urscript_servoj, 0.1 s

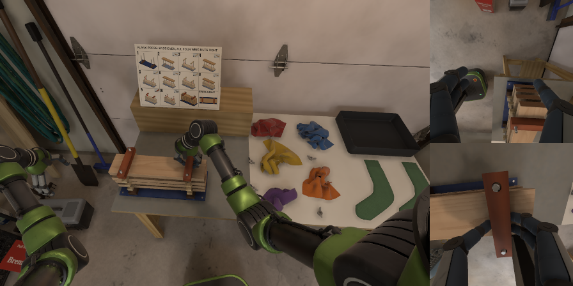R joints -18 23 81 33 -81 124, 599 7 210, 0 0 -100, -25 -97 0, 27, tips 0 -23 145, 12 21 147, -12 21 147. L joints 34 28 80 30 -81 132, 602 513 251, 0 0 -100, 96 -27 0, 112, tips 0 66 145, 12 -64 146, -12 -64 147. Torso joints 779. Base. Camera 108 -11 977, 60 -11 -79, -18 -98 0
servoj([-0.3083, 0.3966, 1.4152, 0.5785, -1.4159, 2.1580]) # right
rq_move(201) # right
set_thumb([0.000, -0.023, 0.145]) # right
set_index([0.012, 0.021, 0.147]) # right
set_middle([-0.012, 0.021, 0.147]) # right
servoj([0.6009, 0.4868, 1.3958, 0.5192, -1.4083, 2.3108]) # left
rq_move(28) # left
set_thumb([0.000, 0.066, 0.145]) # left
set_index([0.012, -0.064, 0.146]) # left
set_middle([-0.012, -0.064, 0.147]) # left
set_torso([0.779])
set_base([0.000, 0.000, 0.0000])

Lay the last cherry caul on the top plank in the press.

servoj([-0.3088, 0.3916, 1.3862, 0.5809, -1.3856, 2.1398]) # right
rq_move(230) # right
set_thumb([0.000, -0.010, 0.141]) # right
set_index([0.012, 0.011, 0.144]) # right
set_middle([-0.012, 0.010, 0.144]) # right
servoj([0.6006, 0.4865, 1.3966, 0.5190, -1.4086, 2.3112]) # left
set_base([0.000, 0.000, -0.0003])
